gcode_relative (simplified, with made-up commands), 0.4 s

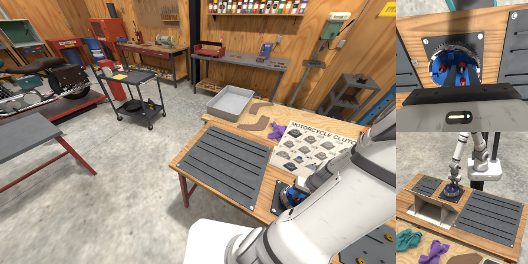R 323 -254 945, -1 0 -100, 38 92 0, 27. Base. Camera 6 163 1584, 73 12 -68, 17 -99 0

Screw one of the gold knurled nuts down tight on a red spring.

G91 G1 X-17.7 Y-22.6 Z43.3 A0.0 B0.0 C0.0 S34.8
